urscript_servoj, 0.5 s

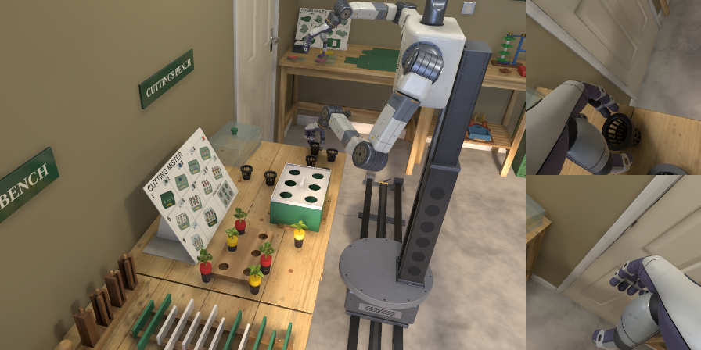R joints 101 85 -96 119 -108 64 -141, 500 -384 1181, 0 0 -100, 100 0 0, 65, tips 15 7 125, 21 87 125, 4 87 125, -12 88 122, -27 88 109. L joints 18 12 -58 99 12 -61 16, 417 -73 852, 0 0 -100, -70 71 0, 58, tips 15 -10 124, 23 -83 125, 6 -83 126, -10 -40 66, -21 -39 59. Torso joints 841. Base. Camera 230 1631 1771, 21 -81 -54, -97 -26 2
servoj([1.7681, 1.4783, -1.6672, 2.0754, -1.8923, 1.1232, -2.4687]) # right
rq_move(82) # right
set_thumb([0.015, 0.007, 0.125]) # right
set_index([0.021, 0.087, 0.125]) # right
set_middle([0.004, 0.087, 0.125]) # right
set_ring([-0.012, 0.088, 0.122]) # right
set_little([-0.027, 0.088, 0.109]) # right
servoj([0.3117, 0.2173, -1.0128, 1.7207, 0.2131, -1.0733, 0.2747]) # left
rq_move(101) # left
set_thumb([0.015, -0.010, 0.124]) # left
set_index([0.023, -0.083, 0.125]) # left
set_middle([0.006, -0.083, 0.126]) # left
set_ring([-0.010, -0.040, 0.066]) # left
set_little([-0.021, -0.039, 0.059]) # left
set_torso([0.841])
set_base([0.000, 0.000, 0.0000])

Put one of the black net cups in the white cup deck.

set_middle([0.004, 0.088, 0.125]) # right
set_little([-0.028, 0.090, 0.109]) # right
servoj([0.3107, 0.2177, -1.0129, 1.7213, 0.2115, -1.0729, 0.2757]) # left
rq_move(143) # left
set_thumb([0.015, -0.019, 0.124]) # left
set_index([0.023, -0.075, 0.125]) # left
set_middle([0.006, -0.076, 0.125]) # left
set_ring([-0.010, -0.040, 0.067]) # left
set_little([-0.021, -0.039, 0.060]) # left
set_base([0.000, 0.000, 0.0002])
